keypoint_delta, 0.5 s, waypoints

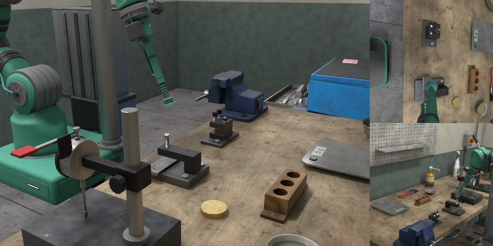R -37 256 847, 34 92 -18, 87 -38 -33, 40. Camera 398, 0 34 94, 100 1 0

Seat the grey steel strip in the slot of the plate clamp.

done
